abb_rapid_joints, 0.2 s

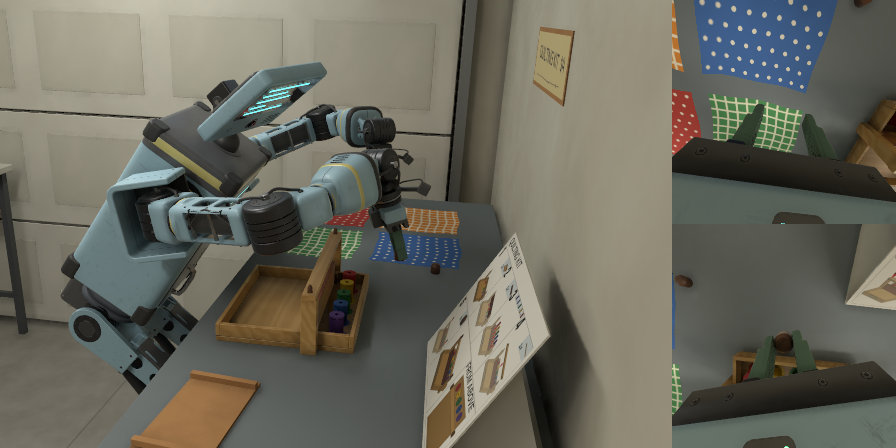R joints 135 36 -85 96 89 -88 43, 591 -159 155, 28 9 -96, 30 -96 0, 25. L joints 146 44 -99 102 -72 94 53, 510 218 150, -1 0 -100, -9 -100 0, 54. Torso joints 300. Base. Camera 601 -1490 662, -11 94 -32, 99 13 3
T_ROB_R: MoveAbsJ [135.3,36.5,-85.3,95.9,88.9,-87.9,42.8], vmax, fine, tool0;
T_ROB_R: g_MoveTo 24.6;
T_ROB_L: MoveAbsJ [146.5,43.8,-98.8,102.3,-72.4,94.0,52.8], vmax, fine, tool0;
T_ROB_L: g_MoveTo 54.0;
Set_torso [300.4];
Set_base [0.0,0.0,0.0];

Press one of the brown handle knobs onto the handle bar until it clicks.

T_ROB_R: MoveAbsJ [136.9,43.7,-83.4,102.8,90.9,-90.8,44.0], vmax, fine, tool0;
T_ROB_R: g_MoveTo 0.0;
T_ROB_L: MoveAbsJ [143.9,37.1,-99.4,93.2,-73.9,92.3,49.9], vmax, fine, tool0;
